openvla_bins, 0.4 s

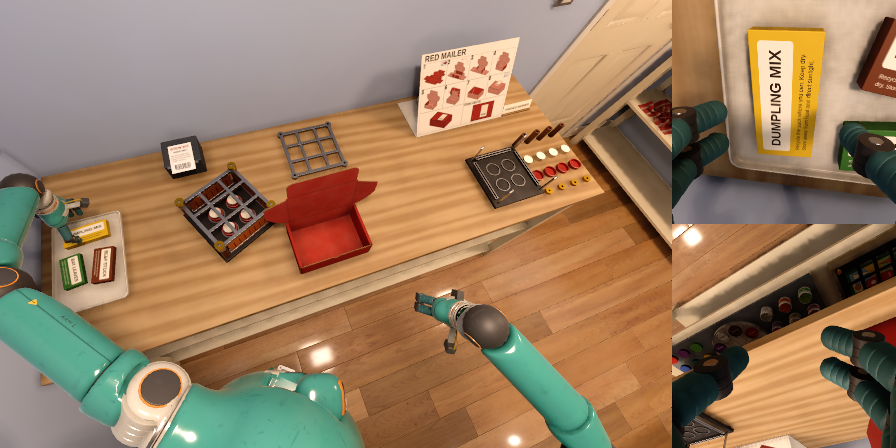R 245 195 751, -4 9 100, -99 -15 -2, 46, tips 0 -32 145, 12 32 147, -12 32 147. L -776 6 908, -24 37 90, 36 89 -27, 72, tips 0 45 145, 12 -44 147, -12 -44 146. Base. Camera 974, 8 -40 -91

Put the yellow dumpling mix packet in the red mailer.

128 128 128 128 128 128 93 128 128 128 128 128 128 128 128 128 123 140 160 128 127 125 129 128 124 128 128 131 128 128 132 128 128 128 128
